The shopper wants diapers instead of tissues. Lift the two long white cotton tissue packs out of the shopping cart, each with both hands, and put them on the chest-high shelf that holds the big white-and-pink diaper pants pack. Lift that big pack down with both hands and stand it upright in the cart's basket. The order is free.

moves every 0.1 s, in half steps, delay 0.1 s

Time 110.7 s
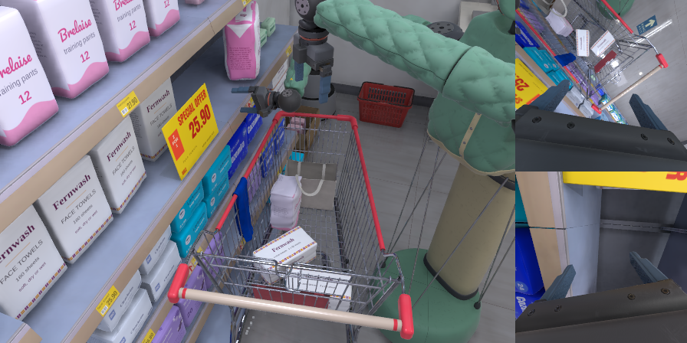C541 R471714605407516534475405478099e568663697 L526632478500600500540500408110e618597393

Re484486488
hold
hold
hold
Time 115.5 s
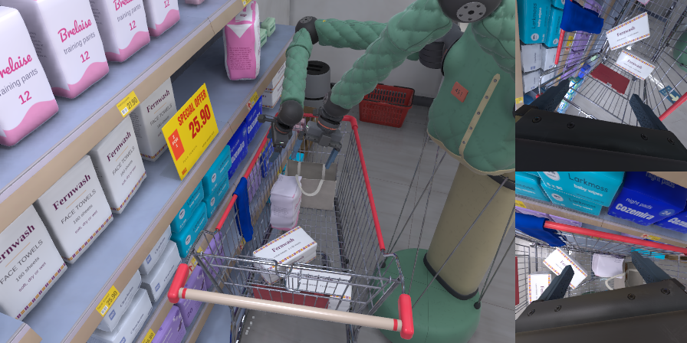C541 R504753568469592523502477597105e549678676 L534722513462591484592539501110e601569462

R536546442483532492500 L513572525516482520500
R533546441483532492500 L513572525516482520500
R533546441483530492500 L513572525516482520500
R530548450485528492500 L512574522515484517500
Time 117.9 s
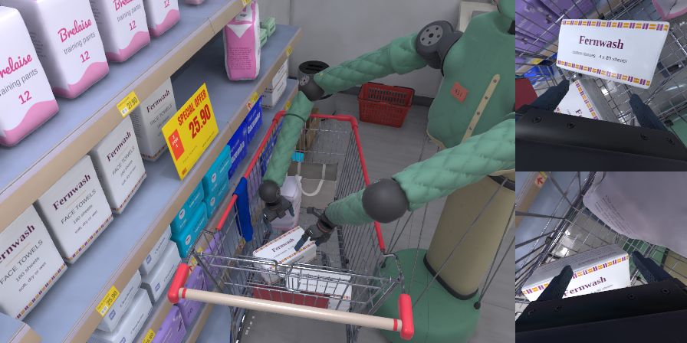C541 R513844557525596508581475553108e553728649 L536841521455589500577539551110e578695442

hold
L502498499
hold
hold
R502502499 L502502499
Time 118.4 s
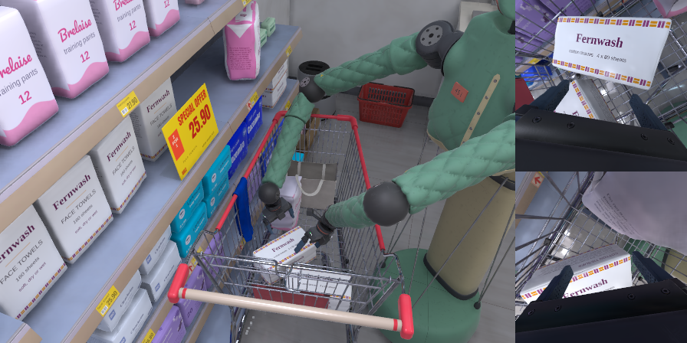C541 R514845557525596508581475553108e553729649 L536842521455589500577539551110e578696442

R502512499 L504512499
R504526499 L504528499
R504536499 L504544501
R504546501 L504554501
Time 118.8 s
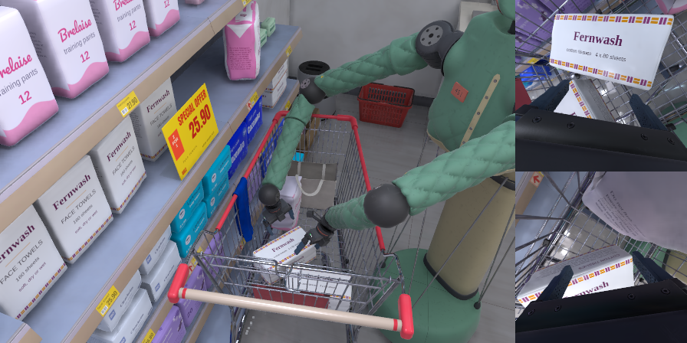C541 R514850557525596508581475553108e554732646 L537847521455589500577539551110e580702443

R504550501 L506558500
R506552498 L504556499
R504552499500500500500 L504558499
R506546498 L504552501
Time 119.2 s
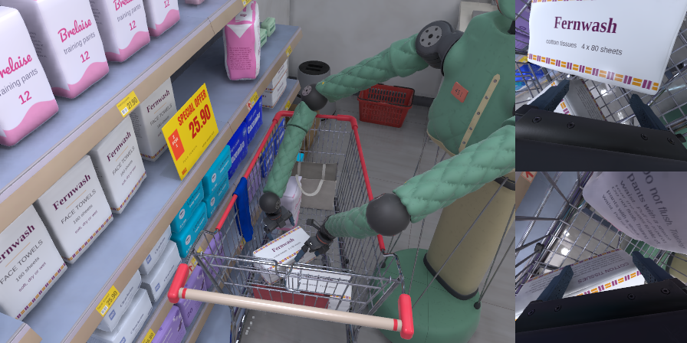C541 R514861557525596508581474553108e556738641 L537861521455589500577539551110e584714446

R506540498 L505546503
R508526492 L499530504
R511512487 L494516510
R512502484 L492504517
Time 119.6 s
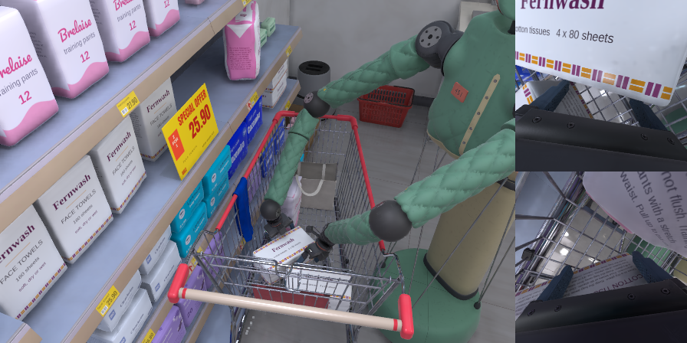C541 R516870555526596508581474553108e558742637 L537870522455589500577539551110e586721449

R515498479 L489498522
R515494479 L489494520
R515490479 L492490517500500500500
R512480482 L493478512
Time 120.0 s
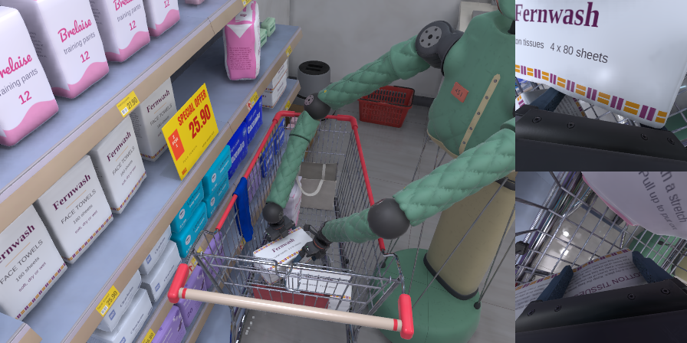C541 R517870553525596508581474552108e558742636 L535870525455589499577539551110e586721452

R510466485 L495464512
R509452487 L494450510
R509444487 L496442509
R509448489 L496446509
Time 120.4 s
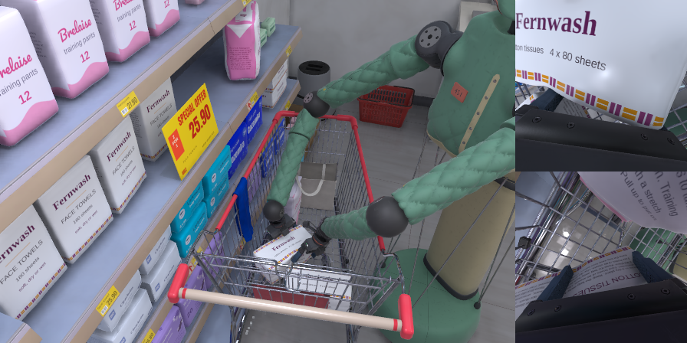C541 R518863552525596509581474552108e557739640 L534863525455589499576539551110e584715449

R509460489 L496458509
R509476489 L496472507
hold
L496492509502502501500
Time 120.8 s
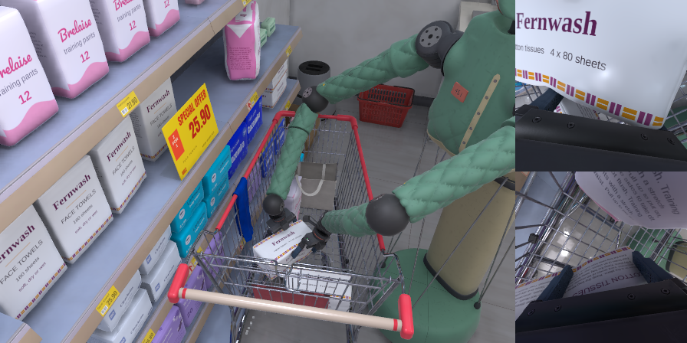C541 R518856552525596509581474552108e556737642 L535857525455589499577539551110e583712447

hold
hold
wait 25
R510492491 L496488507
R512482490 L498478509
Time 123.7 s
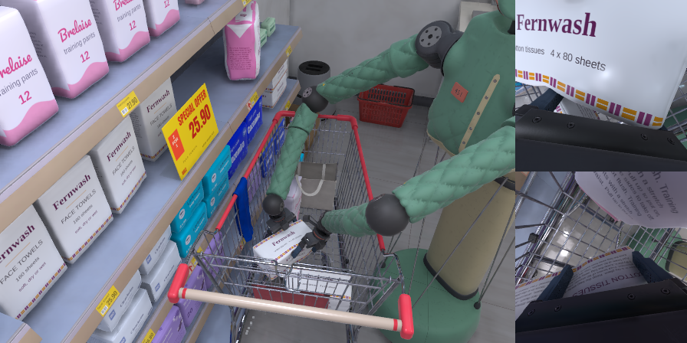C541 R518856552526596509581474552108e556737642 L535857526456590499577539551110e583712447

R514466492 L503464510
R519446493 L508444512503502503500
R523428494 L508426514
R526414495 L513414515503504503500
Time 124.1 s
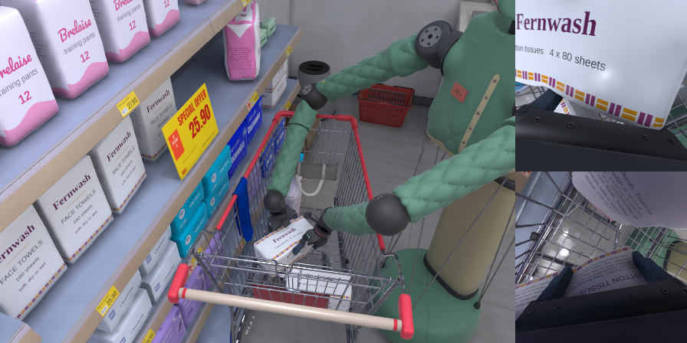C541 R519848553525596509581474552108e556733648 L536849526455589499576539552110e581706442

R528406496 L514404515505504505500
R528402496496496501500 L514400515
R528402496 L515398517505502505500
R528402496 L515398517
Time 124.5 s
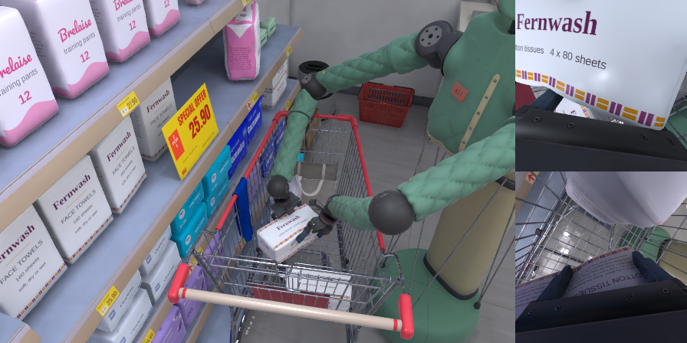C541 R523829554524597508581475553108e556725657 L540830528454589501576539552110e580695434

R531402498 L515400517503504503500
R529400498 L514400515504504505500
R529400498 L515398517505504505500
R529402498 L516400519
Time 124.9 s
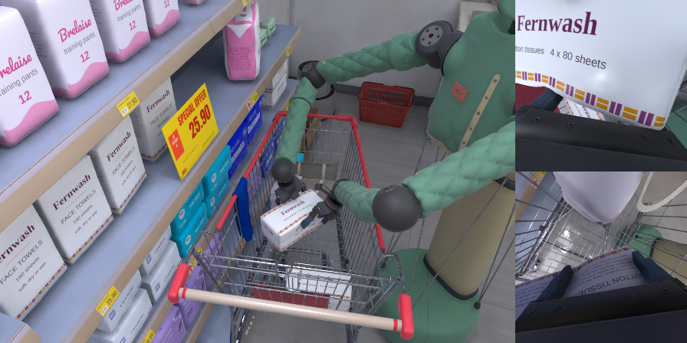C541 R527809555524597508581475553108e556717665 L544810530452588503576539552110e580684427

R531406506498498501500 L515402523503504503500
R531410516498500501500 L515406533502506506500
R531416531496504501500 L515414546500508506500
R532422547495506504500 L513418561498510507500
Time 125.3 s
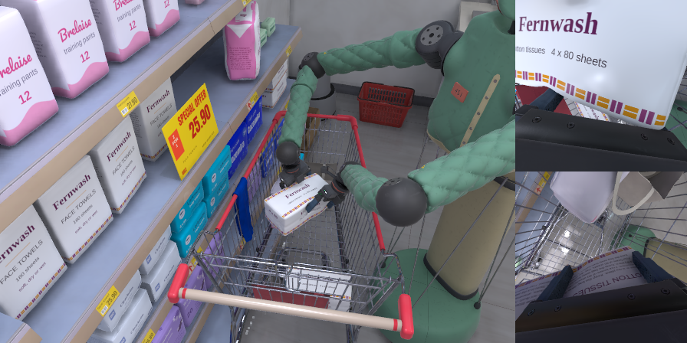C541 R532790560524597508582476552108e559708674 L548791534451587505576540551110e579674426

R536428561493508506500 L514422573497512505500
R536430569493510506500 L513426577495512505500
R536432569493510506500 L514428579496512507500
R535432567495510505500 L512428580496514507500
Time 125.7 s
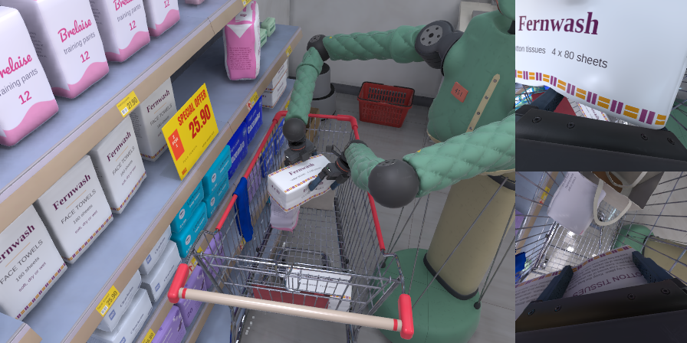C541 R537775575520598504587481546108e569693691 L552776548449586505578544544110e574666437

R533430566495512505500 L508426575496514507500
R529426558493514506500 L505422569496516507500
R527418551495516505500 L499416563498520507500
R522410542495522505500 L490408553498524507500
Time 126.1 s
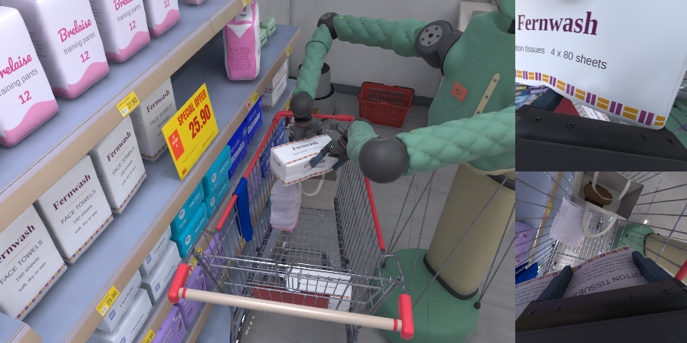C541 R542761590515599499592486537108e581674705 L553761562446584506580549534110e571657448

R516404535495526505500 L481400545500528508500
R512398530495526505500 L476396540500532508500
R511398524497526505500 L475396536502532506500
R506398523498528507500 L471394537502532506500
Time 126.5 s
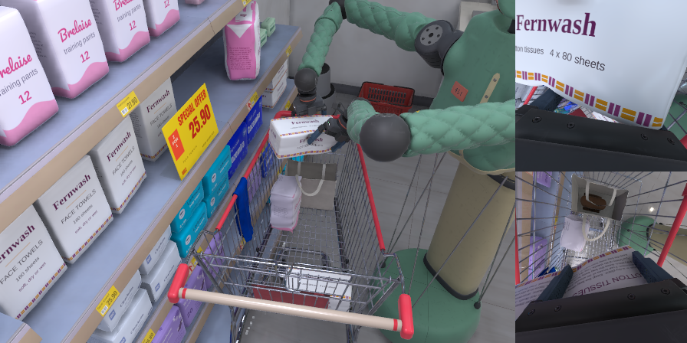C541 R544741600511599495598490518108e594657714 L549742570445582516583553517110e572641447

R501410520497524505500 L467406538502530506500
R489426520499520502500 L461424538504526505500
R472442518498514501500 L452440536507520502500
R457464516498508499500 L445460534508516498500
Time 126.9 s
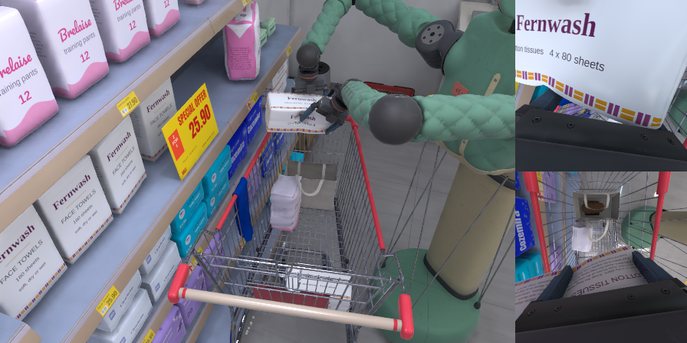C541 R542724606507600494600493500108e602648717 L541724576446580526583555501110e574631445

R446476515499504496500 L437474534507512496500
R442484514498502494500 L435482535507510494500
R439488513499502496500 L439484534507510494500
R441488512499500496500 L439484534509508495500
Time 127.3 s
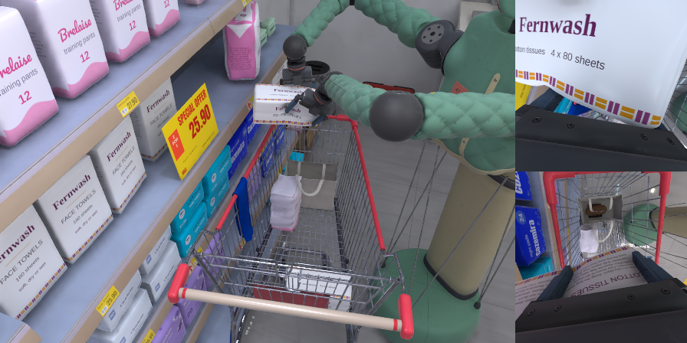C541 R529720612511599493599488495108e598651715 L527721582452582532586551497110e573631447

R444486514499500496500 L441484533509508495500
R441486512499500496500 L441484533509508495500
R441486512499500496500 L439484534507508496500
R439488513499500496500 L436486532507508494500
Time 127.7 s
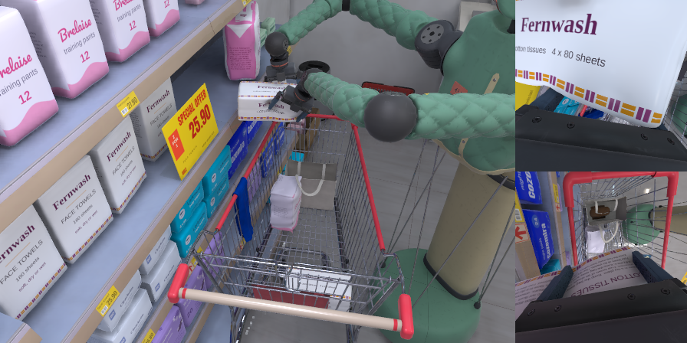C541 R515718617516598493598484493108e592657713 L512719587457582538588547496110e572635451

R437488513499500496500 L437484534509508493500
R439490513499500496500 L439484536509508495500
R439488513499500496500 L439484534509508495500
R439486513498500494500 L439484534509508495500
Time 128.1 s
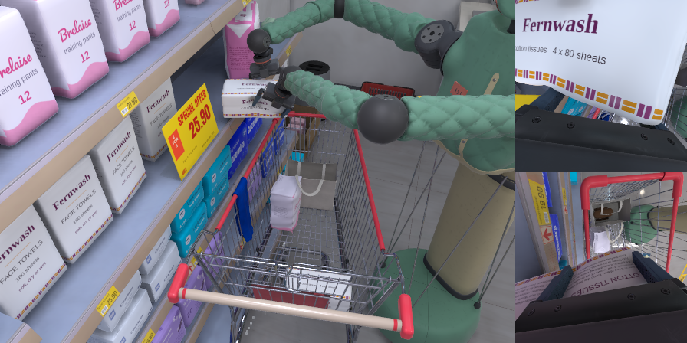C541 R501716622520598493597479491108e585663709 L497717592464583542590543494110e569641457

R441486512499500496500 L441484533509508495500
R439488513501500496500 L439486534509508493500
R441490512499500496500 L441486535509508493500
R447492511499500496500 L447490533507506496500
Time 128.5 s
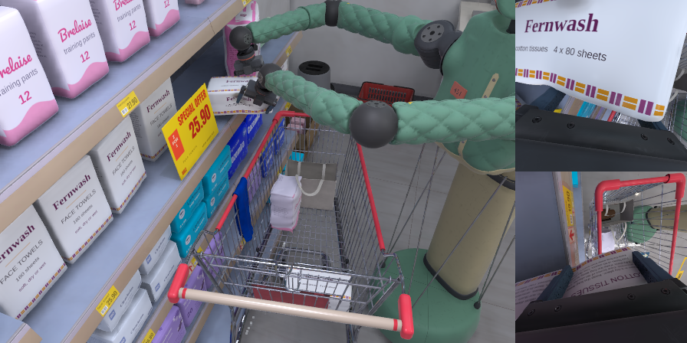C541 R487715627526596492596474489108e577670703 L483716597470583547592538492110e567651466

R455496510 L457494533506506498500
R467504507 L469500529506504500500
R480510503 L482508526
R490518501 L494514524505504503500
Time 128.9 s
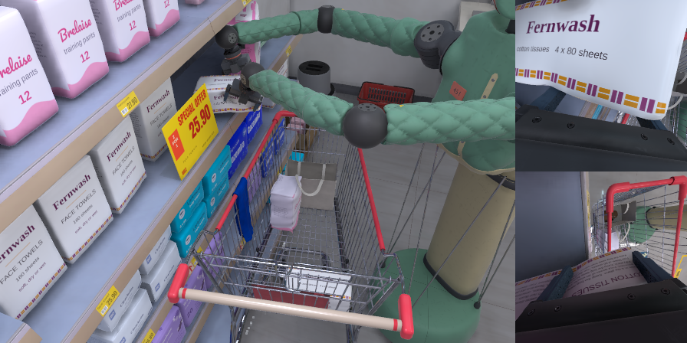C541 R477716631528596492595472488108e572673699 L472717601473582550593536491110e567657474

R496522499499498504500 L500518521
R498520499 L501518518503502503500
R499516496499496504500 L503512518
R500510494 L505506517503502503500
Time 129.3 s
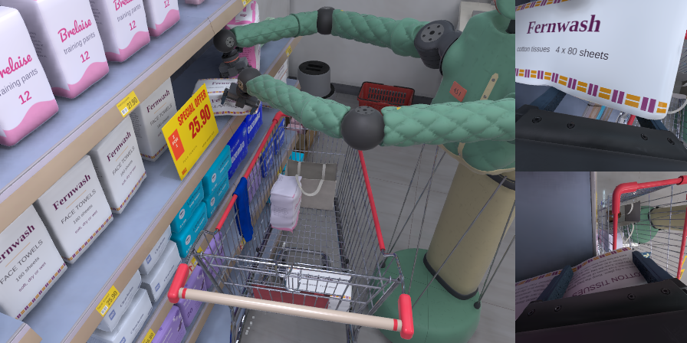C541 R476721633526596493595473487108e573674699 L471722603472582551592537490110e566660477

R502504493 L506500515
R504500491499498502500 L508496514
R504498491
hold
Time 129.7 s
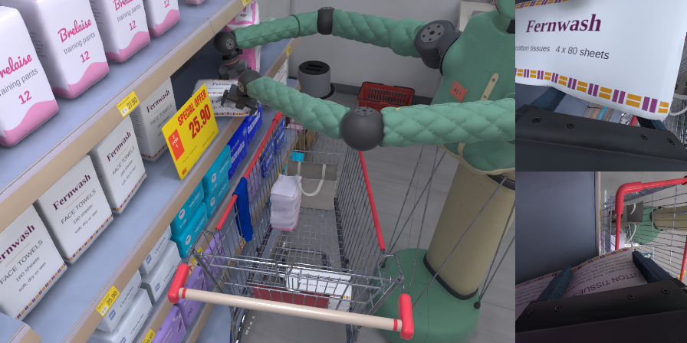C541 R475722633525596493596474487108e573674700 L470723604471581551592539490110e566661477

hold
hold
hold
hold
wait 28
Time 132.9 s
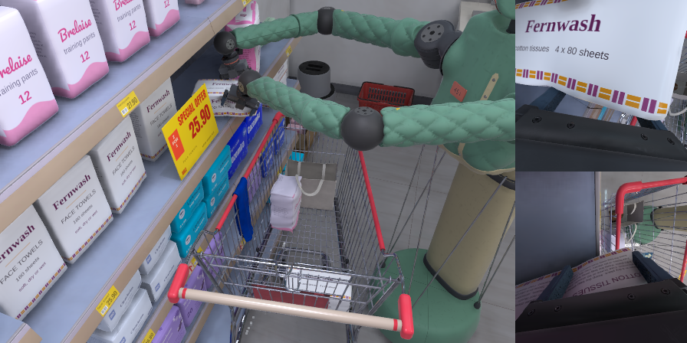C541 R475722634525597493596474487108e573674700 L470724604471581551592539490110e566661477

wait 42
R505496495498498501490 L506494507502502501490
R504496501498498501490 L506496500502502501490
R507498510499496502490 L507496490502502499490
R508500523499496502494 L506496478502502499490
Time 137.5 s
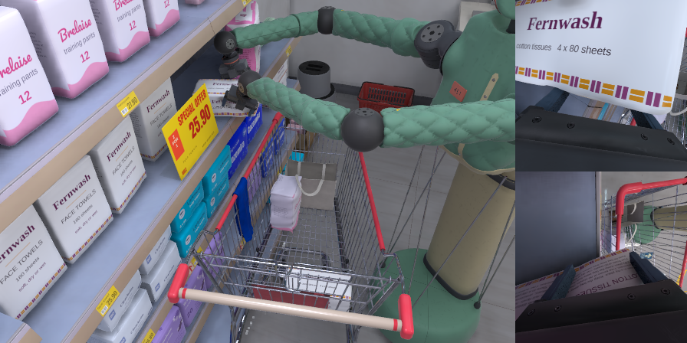C541 R475723635525597493596475488099e574673700 L470724602471581551592539490095e567661475

R520500528499496502500 L511498472503504503490
R538500525499494502500 L520500467505504509490
R558500515502490506500 L534500474508508514460
R491494490500502500500 L496494507499498496460
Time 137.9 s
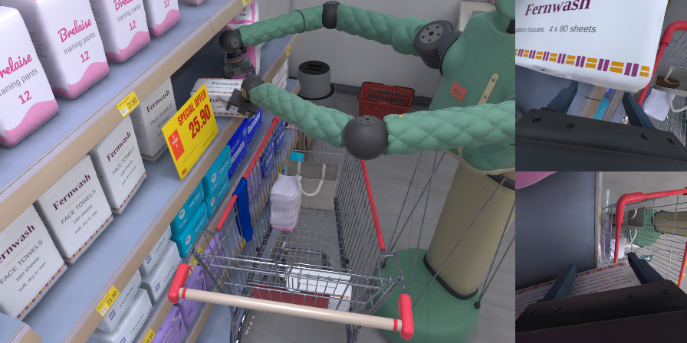C541 R483724640522597494597477493093e582667706 L474724597469577555589545488060e567662464

R463492485499508496500 L482492517495494489460
L491500513496498495466
R499500502 L499500498
hold
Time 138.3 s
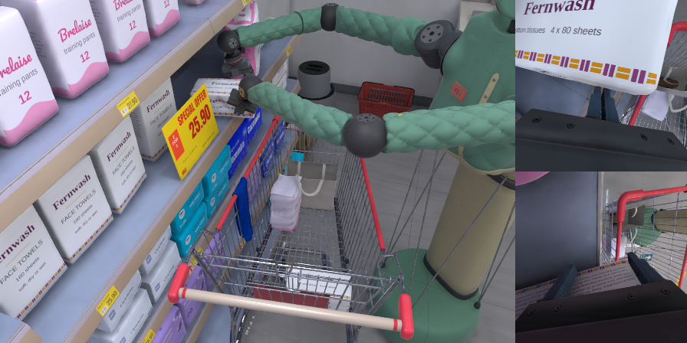C541 R477724639524597492596475489093e577671703 L471725599471580552591540489004e567662471

hold
L506494498
hold
hold
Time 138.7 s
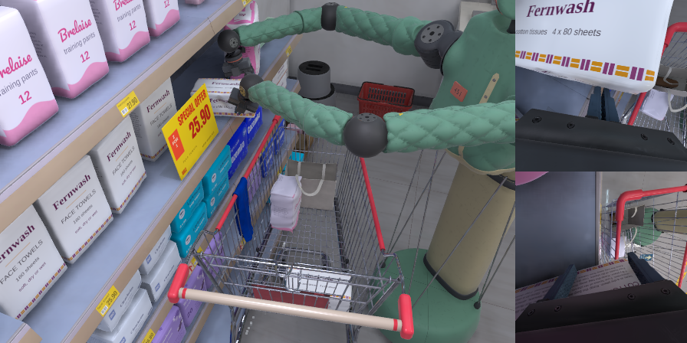C541 R478723638524597492596475489093e577671703 L471724599471580552591540489004e567662471

hold
hold
hold
hold
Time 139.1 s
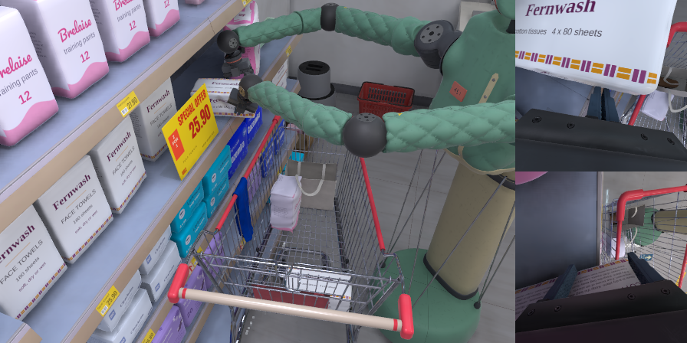C541 R477723639524597492596475489093e577671703 L471724599471580552591540489004e567662471

hold
hold
hold
hold
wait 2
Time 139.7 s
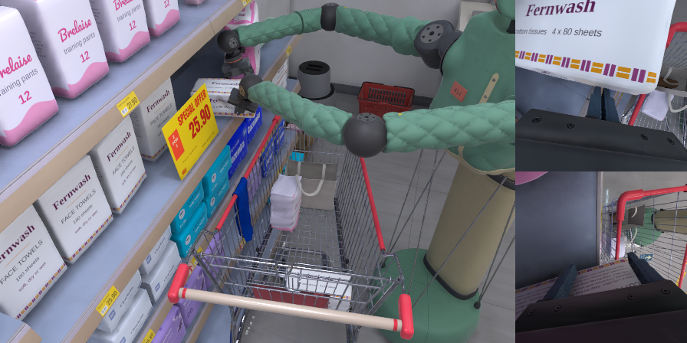C541 R478723639524597492596475489093e577671703 L471724599471580552591540489004e567662471

hold
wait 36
R513496501 L510496493
R523496502 L521496486
R544496500501496502500 L534496480504502505500
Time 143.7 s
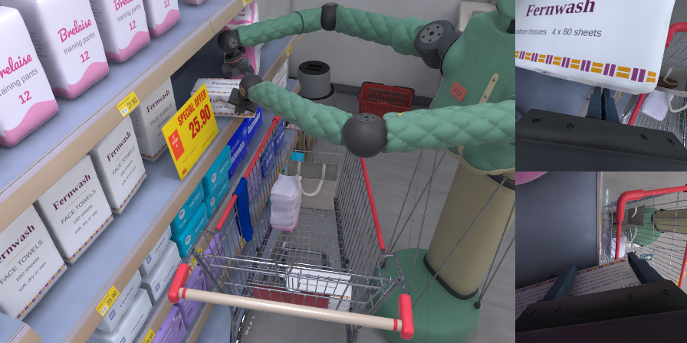C541 R479723639524597492596475489093e579670704 L472724598471580552591540489004e567661469

R564498499501492504500 L545496477506506513500
R576498498502490508500 L550496480509510518500
R581500498503488510500 L550498486511512524500
R582500498500486508500 L549502490511514526500
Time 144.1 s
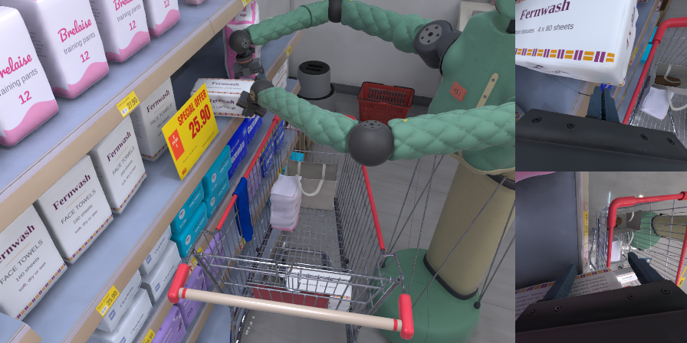C541 R492724639520598495598479495093e590659711 L481724594466574558586550487004e569660455

R582502498500484508500 L548502493513514525500
R578502495501486510500 L546502495513514525500
R570502491501486512500 L546500500511514526500
R548496478502488516500 L537498515507514527500
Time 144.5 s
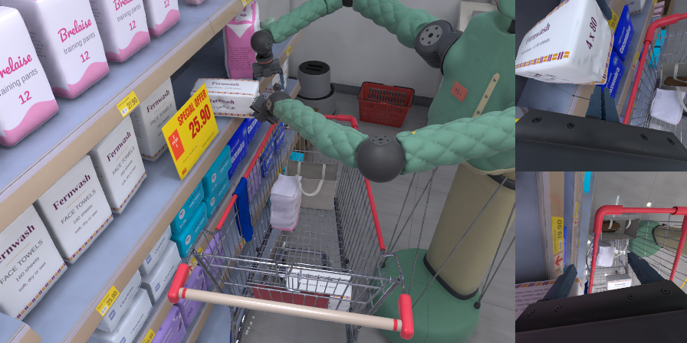C541 R509725638513599498599487506093e602646717 L491725593459560568572567484004e572666444

R523492464502490522500 L529498529504514528500
R505490457501492527500 L522498544499514527500
R496490455501494527500 L517496547499514525500
R484490463500494521500 L502496537500510521500
